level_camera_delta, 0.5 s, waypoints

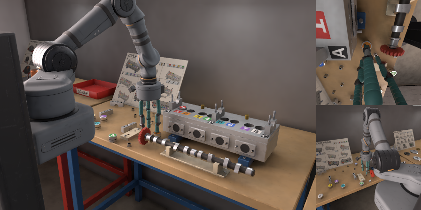R -35 496 1080, 1 100 1, 15 1 -99, 50. Base. Camera 1359, 0 34 94, 100 0 0

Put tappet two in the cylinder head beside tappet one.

R522474490500546502496 B500500500
